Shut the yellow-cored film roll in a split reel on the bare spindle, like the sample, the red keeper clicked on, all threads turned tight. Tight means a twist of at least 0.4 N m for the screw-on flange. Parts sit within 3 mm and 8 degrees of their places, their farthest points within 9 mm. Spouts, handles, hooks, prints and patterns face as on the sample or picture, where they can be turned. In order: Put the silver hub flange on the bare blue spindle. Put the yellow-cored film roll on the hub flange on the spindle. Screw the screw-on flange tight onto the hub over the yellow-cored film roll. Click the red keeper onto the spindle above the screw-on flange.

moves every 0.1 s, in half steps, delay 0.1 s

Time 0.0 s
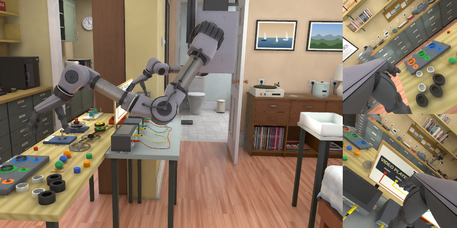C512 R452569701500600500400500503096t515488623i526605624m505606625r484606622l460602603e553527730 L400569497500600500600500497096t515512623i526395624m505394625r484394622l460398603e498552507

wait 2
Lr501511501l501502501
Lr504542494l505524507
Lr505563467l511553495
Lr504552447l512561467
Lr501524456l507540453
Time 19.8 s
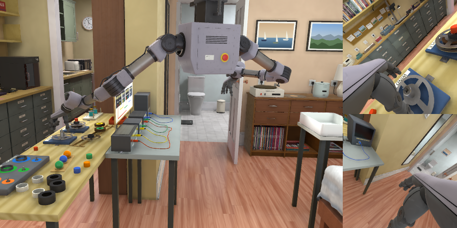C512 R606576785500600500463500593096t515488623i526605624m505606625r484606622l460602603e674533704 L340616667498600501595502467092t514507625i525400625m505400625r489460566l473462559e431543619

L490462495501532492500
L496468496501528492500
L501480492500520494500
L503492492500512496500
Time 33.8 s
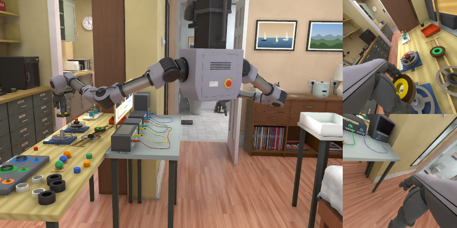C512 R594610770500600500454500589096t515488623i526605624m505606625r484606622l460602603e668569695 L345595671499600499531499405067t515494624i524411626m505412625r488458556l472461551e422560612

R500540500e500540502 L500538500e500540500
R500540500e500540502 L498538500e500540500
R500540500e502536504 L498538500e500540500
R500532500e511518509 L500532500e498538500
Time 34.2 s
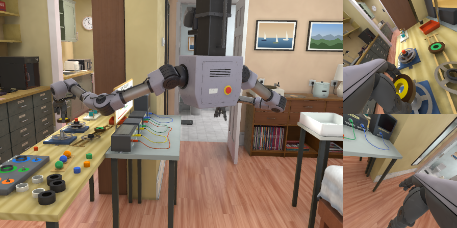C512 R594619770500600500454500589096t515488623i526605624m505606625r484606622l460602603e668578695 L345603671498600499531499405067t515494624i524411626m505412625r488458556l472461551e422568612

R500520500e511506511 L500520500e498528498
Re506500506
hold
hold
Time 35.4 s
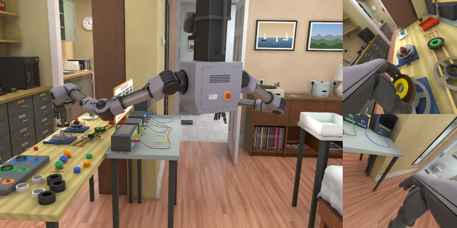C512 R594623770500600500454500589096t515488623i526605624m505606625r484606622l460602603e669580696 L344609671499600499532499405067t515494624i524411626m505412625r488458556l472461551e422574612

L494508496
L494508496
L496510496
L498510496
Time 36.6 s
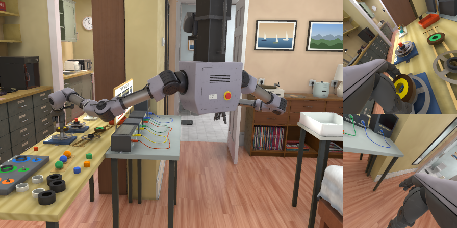C512 R594623770500600500454500589096t515488623i526605624m505606625r484606622l460602603e669580696 L343616669499600500531500405067t515494624i524411626m505412625r488458556l472461551e422575613

L500510500
L500510500
L500512500
L500512500
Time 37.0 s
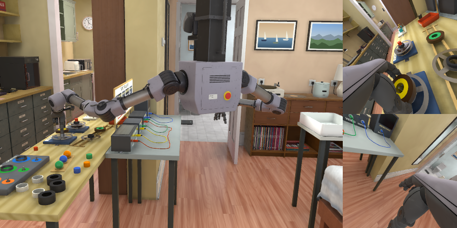C512 R594623770500600500454500589096t515488623i526605624m505606625r484606622l460602603e669580696 L343618669499600500531500405067t515494624i524411626m505412625r488458556l472461551e422576613

L500512500
L500512500
L500510500
L500510500
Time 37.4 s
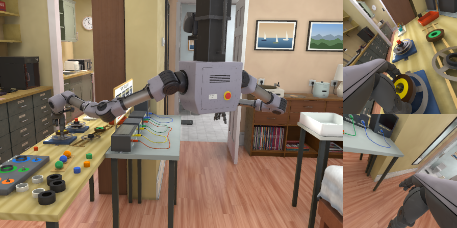C512 R594623770500600500454500589096t515488623i526605624m505606625r484606622l460602603e669580696 L343621669499600500531500405067t515494624i524411626m505412625r488458556l472461551e423577614

L500510500
L500512500
L500512500
L500512500
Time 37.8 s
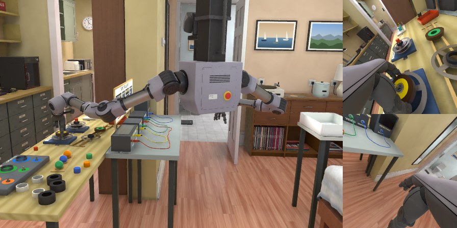C512 R594623770500600500454500589096t515488623i526605624m505606625r484606622l460602603e669580696 L343623669499600500531500405067t515494624i524411626m505412625r488458556l472461551e423577615

L500510500
L500510500
L500510500
hold
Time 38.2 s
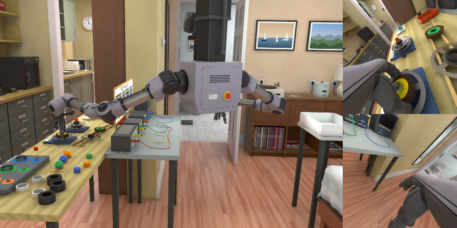C512 R594623770500600500454500589096t515488623i526605624m505606625r484606622l460602603e669580696 L342625669499600500531500405067t515494624i524412626m505412625r488458556l472461551e423578615

L502500500
hold
hold
hold
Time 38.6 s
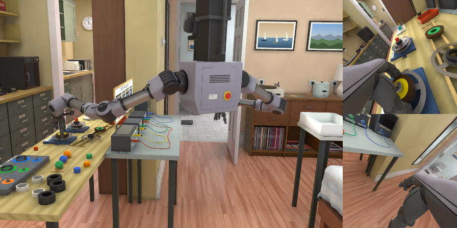C512 R594623770500600500454500589096t515488623i526605624m505606625r484606622l460602603e669580696 L342625669499600500531500405067t515494624i524412626m505412625r488458556l472461551e423578615

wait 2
Lt501488500i500505500m500506499l500499500
L502502500t500495500i500502500m500502500
Lt500501500i500499500m500499500l500501500
Ll500501500
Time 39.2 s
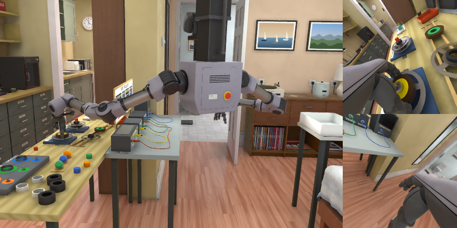C512 R594623770500600500454500589096t515488623i526605624m505606625r484606622l460602603e669580696 L343625669499600500532500405068t515495624i524411626m505411625r488458556l472460551e423578615

Lt500501500i500499500m500499500
L500500500t500501500i500499500m500499500
Lt500503500i500497500m500497500
Lt500508500i501493500m500494500r500501502l500500502
Lt500511500i501490500m500493500r500501505l500501505
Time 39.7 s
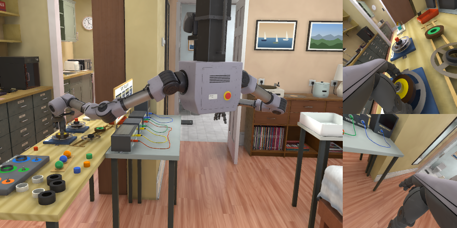C512 R594623770500600500454500589096t515488623i526605624m505606625r484606622l460602603e669580696 L343625669499600500531500405072t515496624i525409626m505408625r488458556l472461551e423578615

Li501489499r500503506l500501505
Lt500503500i500497500r500502506l500501505
Lt500498500i500503500m500497500r500501505l500501504
Lm500497500
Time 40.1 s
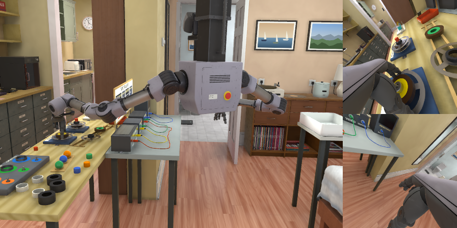C512 R594623770500600500454500589096t515488623i526605624m505606625r484606622l460602603e669580696 L343625669499600500532500405089t515506624i525399625m505405625r489461563l473462557e423578615

Lm500496500r500499502
hold
Lm500495500r500500501
L500498502
L504486502
L510474505500502500500t500498500i500501500m500501500
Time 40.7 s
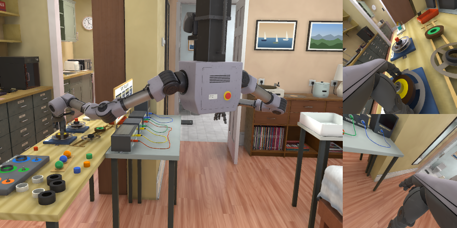C512 R594623770500600500454500589096t515488623i526605624m505606625r484606622l460602603e669580696 L343624669499600500532500405087t515504624i525403625m505401625r489460566l473463559e423578615

L531472514500508500500t500495500i500505500m500508500
L560480526500514498500t500491500i499508500m500512500
L584496532500516498500t500490500i499510500m500512500
L597508533500514498500t500489500i499510500m500511500
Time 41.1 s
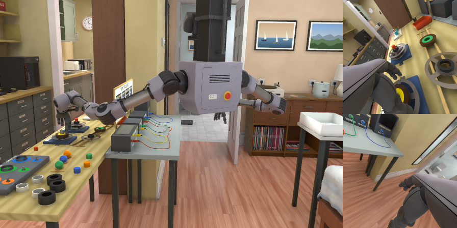C512 R594623770500600500454500589096t515488623i526605624m505606625r484606622l460602603e669580696 L351619673499600499525500403073t515497624i525409625m505410625r489460566l473463559e424579609

L600508531500510498500t500495500i500505500m500505500
L598502527t500496500i500504500m500504500
L588500524502502498500t500499500i500501500m500501500
L574500521502502498500t500494500i500503500m500504500r500500499l500500499
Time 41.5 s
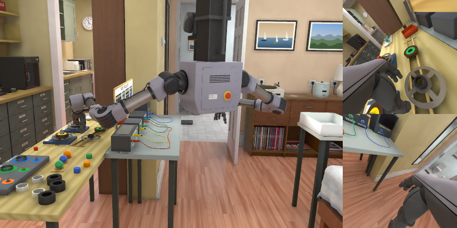C512 R594623770500600500454500589096t515488623i526605624m505606625r484606622l460602603e669580696 L372620679499600499519499402057t515490624i524417626m505418625r489460566l473463559e427580595

L549502515t500498500m500501500r500499500l500500501
L527506508t500497500m500502500r500499500l500500501
L510508503t500501500m500499500r500500501
L504508502
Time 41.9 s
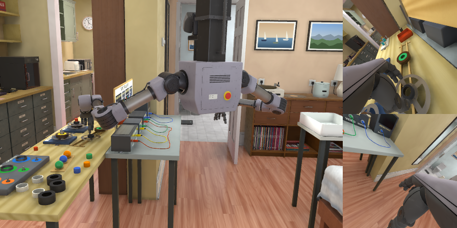C512 R594623770500600500454500589096t515488623i526605624m505606625r484606622l460602603e669580696 L381621682499600500519500402052t515486624i524419626m505420625r489459566l473463560e429580590

L502506502
hold
L500500500
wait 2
L500512500t500499500
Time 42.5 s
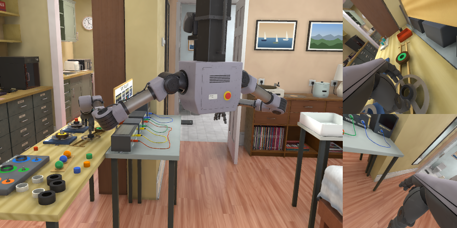C512 R594623770500600500454500589096t515488623i526605624m505606625r484606622l460602603e669580696 L382622682500600500519500402053t515487624i524419626m505419625r489460567l473463560e429581590

L498524498502500500500t500495500i500503500m500503500r500500499l500500499
L500530500t500499500i500501500m500501500
L500530500t500496500i500504500m500504500
L500518500t500494500i499507500m500507500
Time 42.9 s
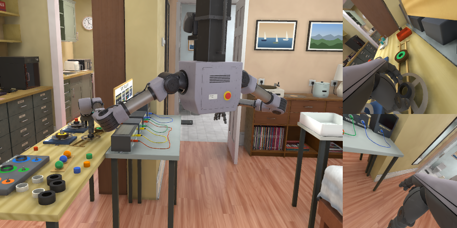C512 R594623770500600500454500589096t515488623i526605624m505606625r484606622l460602603e669580696 L382626682500600500519501402049t515485624i523421626m505421625r489460566l473463559e430583591

L500506500t500491500i499510500m500510500l500500501
Lt500489500i499511500m500511500
Lt500498500i500502500m500501500
Lt500494499i500503499m500502499r500500499l500499499
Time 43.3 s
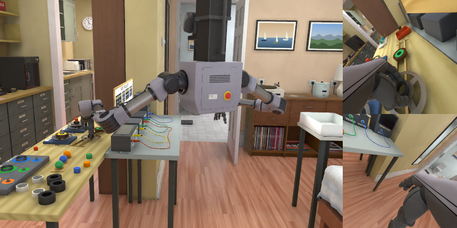C512 R594623770500600500454500589096t515488623i526605624m505606625r484606622l460602603e669580696 L381629682500600501519501402033t515478625i523429626m505430625r489460566l473463560e431585591

L500500500t501488497i500505498m500503498r500500497l500500497
Lt501487497i499507498m500506498
Lt501486497i499509498m500507498r500500497l500500497
L498498500r500500497
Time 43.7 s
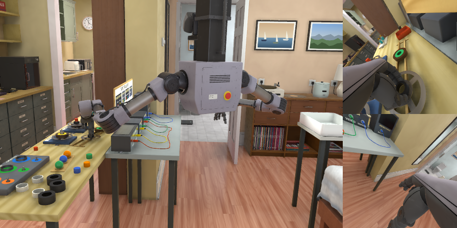C512 R594623770500600500454500589096t515488623i526605624m505606625r484606622l460602603e669580696 L381629682500600501519501402031t515476624i523429625m505430625r489460563l473463557e431585591

L496486498500496500500l500500498
L490472497500490500500t502487497r500500497l500500498
L477466494500482500500
L467464492500474500500r500499497l500499498
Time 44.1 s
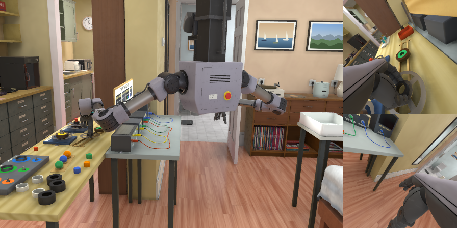C512 R594623770500600500454500589096t515488623i526605624m505606625r484606622l460602603e669580696 L380625682500600501523501403030t515476624i523430625m505431625r489460560l473462555e430583591

L459464489500468500500
L457468487500464500500
L455472487500462500500t501486497r500499498l500499498
L457474487500464500500
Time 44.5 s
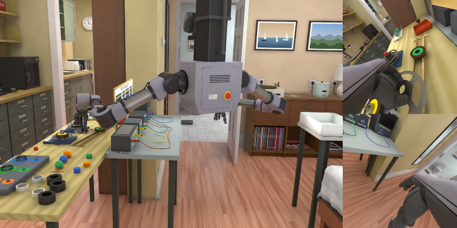C512 R594623770500600500454500589096t515488623i526605624m505606625r484606622l460602603e669580696 L371618679500600501546500411030t515476624i523430625m505431625r488459557l473461553e428579590

L457476489500464500500
L455478487500464500500
L457480487500464500500
L459482487498464502500
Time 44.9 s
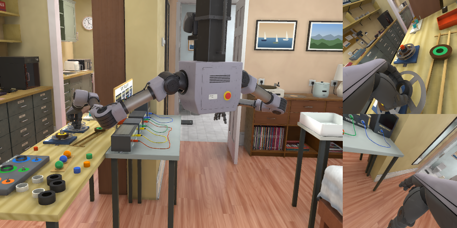C512 R594623770500600500454500589096t515488623i526605624m505606625r484606622l460602603e669580696 L362613677500600501568501426030t515476624i523430625m505431625r488458556l472461551e428579593

L459482487498464502500
L459484487500464500500
L457486487500464500500
L459490487498464500500
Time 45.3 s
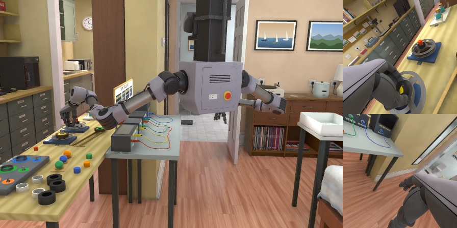C512 R594623770500600500454500589096t515488623i526605624m505606625r484606622l460602603e669580696 L353609674500600501585500447030t515476624i523430625m505431625r488458556l472461551e427582600

L461492487498464500500
L465496488500466502500
L471500490500470502500
L479504491498476500500
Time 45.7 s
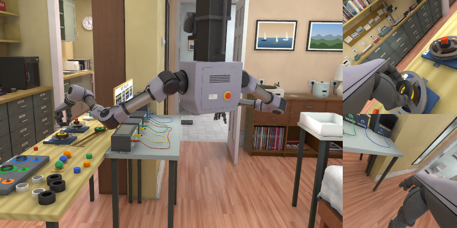C512 R594623770500600500454500589096t515488623i526605624m505606625r484606622l460602603e669580696 L345608671500600501596500471030t515476624i523430625m505431625r488458556l472461551e427585610

L486506495498486500500
L490506497498492500500
L496508498500494500500
L498506498
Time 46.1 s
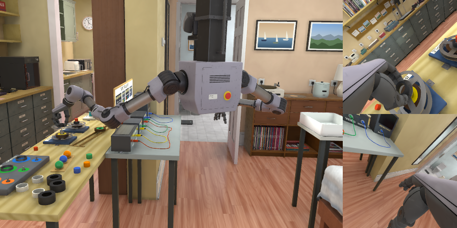C512 R594623770500600500454500589096t515488623i526605624m505606625r484606622l460602603e669580696 L342609670500600500598500480030t515476624i523430625m505431625r488458556l472461551e428586616

hold
L500502500
hold
L500500500
hold
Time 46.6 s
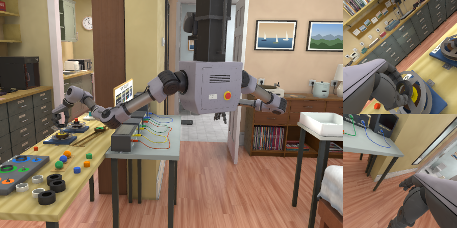C512 R594623770500600500454500589096t515488623i526605624m505606625r484606622l460602603e669580696 L342610670500600500598500481030t515476624i523430625m505431625r488458556l472461551e428586616

hold
L500502500
L500506500498500500500
L500510500
L500510500
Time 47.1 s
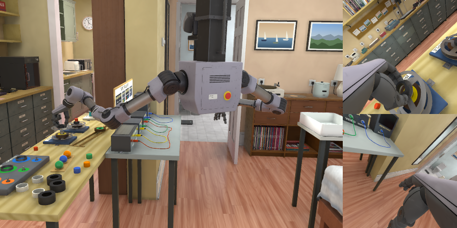C512 R594623770500600500454500589096t515488623i526605624m505606625r484606622l460602603e669580696 L342611669500600499598500481030t515476624i523430625m505431625r488458556l472461551e428586616

L500510500
L500510500
L500510500
L500510500
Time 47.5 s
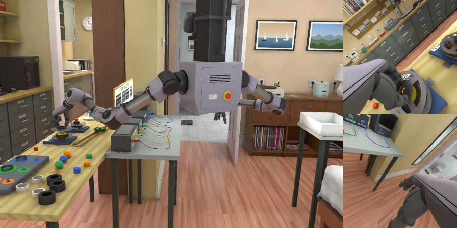C512 R594623770500600500454500589096t515488623i526605624m505606625r484606622l460602603e669580696 L342613670500600499598500481030t515476624i523430625m505431625r488458556l472461551e429587617

L500510500
L500512500
L500512500
L500510500
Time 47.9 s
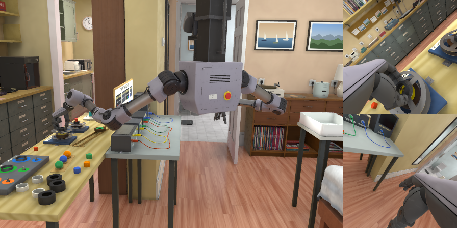C512 R594623770500600500454500589096t515488623i526605624m505606625r484606622l460602603e669580696 L342615669500600499598500481030t515476624i523430625m505431625r488458556l472461551e429588617

L500510500
L500510500
L500510500
L500510500
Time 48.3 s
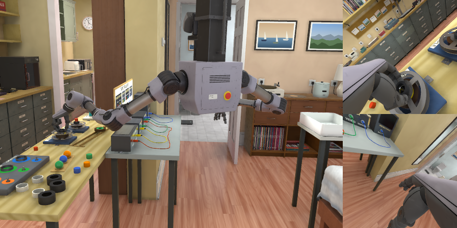C512 R594623770500600500454500589096t515488623i526605624m505606625r484606622l460602603e669580696 L342618670500600499598500481030t515476624i523430625m505431625r488458556l472461551e430589617

L500510500
L500510500
L500510500
L500500500
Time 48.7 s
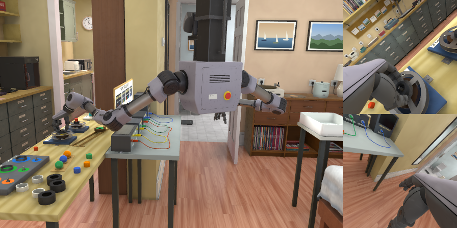C512 R594623770500600500454500589096t515488623i526605624m505606625r484606622l460602603e669580696 L342619670500600499598500481030t515477624i522431625m505431625r488458556l472461551e430589617

Lt502485496m500504499r500499500l500499499
hold
hold
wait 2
L500500500500520500500
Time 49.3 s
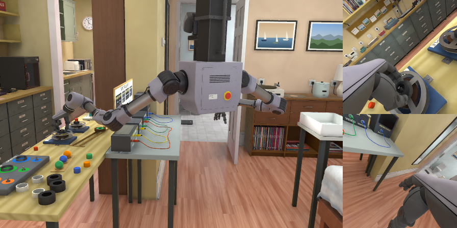C512 R594623770500600500454500589096t515488623i526605624m505606625r484606622l460602603e669580696 L342619670500600499598500481030t515476624i522431625m505431625r488457556l472460550e430589617

L500500500500542500500t503475492i499513497m500510497r500500501l500500501
L500500498500566500500t505462485i498520494m500517494
L500500500500582500500t504468488i499516495m500514495
L500500500500576500500t500489498i500506499m500504499r500500499
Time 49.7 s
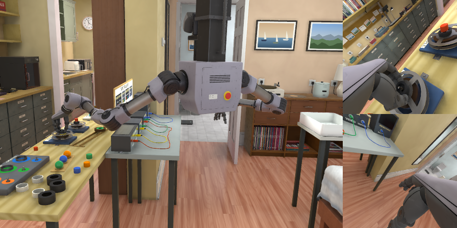C512 R594623770500600500454500589096t515488623i526605624m505606625r484606622l460602603e669580696 L342619669500600499590500456029t516476624i522431625m505432625r488457556l472460551e428586611

L500500500502556500500t499501500i500499500m500499500r500500499l500500499
L500498500504530502500t499502500m500498500
L500496498506512506500i500499500m500498500
L502494496513502509500t499501500i500499500m500498500
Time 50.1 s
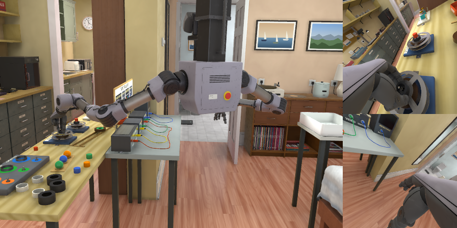C512 R594623770500600500454500589096t515488623i526605624m505606625r484606622l460602603e669580696 L342619670499600500564501423033t516478624i523429625m505431625r488457556l472460551e425581607

L502490494517500513500t499502500i500497500m500497500
L497488488521500517500t499507500i501493500m500493500r500501503l500501503
L491488487525500518500t500509500i501490500m500490500r500501505l501502505
L481492487519500513500t500511500i501489500m500488500r500501505l501503506
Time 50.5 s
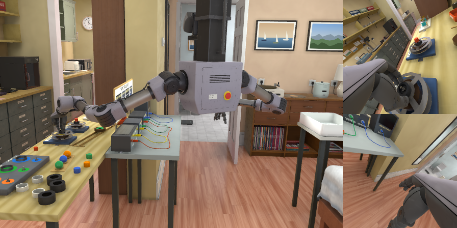C512 R594623770500600500454500589096t515488623i526605624m505606625r484606622l460602603e669580696 L342617669490599511562515423039t515481624i523426625m505427625r488457556l472460551e426577595

L471498490t500509500i501491500m500490500r500501506l500501505
L464506497m500494500r500501505l500500504
L458512505r500501504l500500503
L451510519
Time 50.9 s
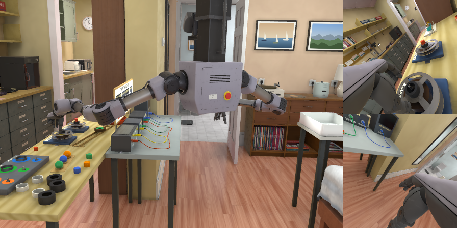C512 R594623770500600500454500589096t515488623i526605624m505606625r484606622l460602603e669580696 L336616667484597519561525425063t515492624i524414625m505414625r489459563l473462558e425575593

L448504538r500501501
L464502559t500498500
L487502573r500500501
L517504571
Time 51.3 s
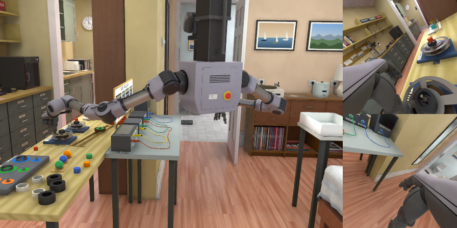C512 R594623770500600500454500589096t515488623i526605624m505606625r484606622l460602603e669580696 L327617674485597520561525425066t515495624i524414625m505414625r489460566l473463559e423578616

L540504563t501497500
L559504540t502497500
L569504515
L571504485t503498501
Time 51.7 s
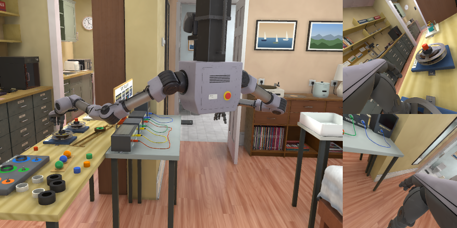C512 R594623770500600500454500589096t515488623i526605624m505606625r484606622l460602603e669580696 L333617686484597519561525425063t513492624i524414625m505414625r489460566l473463559e426583621

L563504460
L542504439t502502501
L519504429t502504500
L489502429t500507500
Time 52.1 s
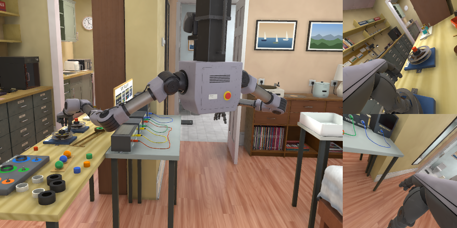C512 R594623770500600500454500589096t515488623i526605624m505606625r484606622l460602603e669580696 L346618680484597519561525425058t516487625i524414625m505414625r489460566l473463559e429584598

L466502436t499508500
L441500454t498507499
L428498477t497506499
L428500507
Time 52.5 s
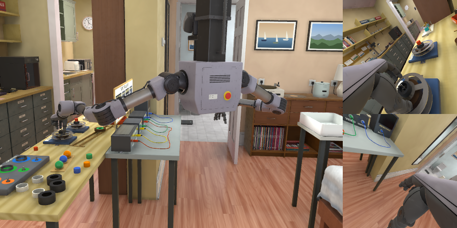C512 R594623770500600500454500589096t515488623i526605624m505606625r484606622l460602603e670580696 L340618667484597519561525425063t518492625i524414625m505414625r489460566l473463559e426575590

L438502534t496502500
L458502559
L481502571t497498500
L509504574t499496500
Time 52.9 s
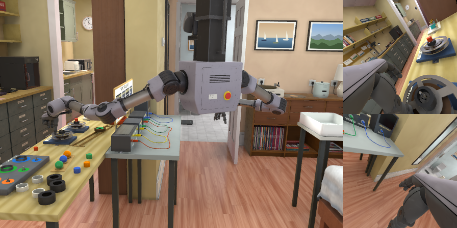C512 R594623770500600500454500589096t515488623i526605624m505606625r484606622l460602603e669580696 L327618672485597520561525425069t514498624i524414625m505414625r489460566l473463559e423578614

L533504568t502495500
L555504546t504496501
L568502523500498502500t505496501
L572502493t505497501
